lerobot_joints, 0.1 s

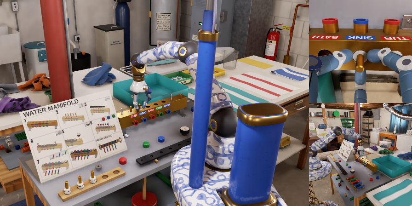R joints -10 48 25 70 -22 66 -49, 591 224 129, 2 -2 -100, 9 100 -2, 25, tips 0 -21 146, 17 10 146, -18 10 146. Torso joints 581. Base. Camera -935 529 856, 88 -22 -41, -24 -97 2
{"j1.pos": -9.5, "j2.pos": 48.3, "j3.pos": 25.0, "j4.pos": 69.9, "j5.pos": -21.8, "j6.pos": 65.8, "j7.pos": -48.6, "grip.pos": 17, "thumb_x.pos": 0.0, "thumb_y.pos": -21.2, "thumb_z.pos": 146.2, "index_x.pos": 17.2, "index_y.pos": 9.7, "index_z.pos": 145.7, "middle_x.pos": -17.6, "middle_y.pos": 10.2, "middle_z.pos": 146.2, "t1.pos": 581.3, "forward.pos": 0.0, "left.pos": 0.0, "turn_left.pos": 0.0}

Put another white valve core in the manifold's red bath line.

{"j1.pos": -9.5, "j2.pos": 48.2, "j3.pos": 25.0, "j4.pos": 69.8, "j5.pos": -21.7, "j6.pos": 66.0, "j7.pos": -48.7, "grip.pos": 21, "thumb_x.pos": 0.0, "thumb_y.pos": -22.1, "thumb_z.pos": 146.2, "index_x.pos": 19.8, "index_y.pos": 10.9, "index_z.pos": 146.2, "middle_x.pos": -19.1, "middle_y.pos": 11.1, "middle_z.pos": 146.3, "t1.pos": 581.3, "forward.pos": 0.1, "left.pos": 0.0, "turn_left.pos": 0.0}
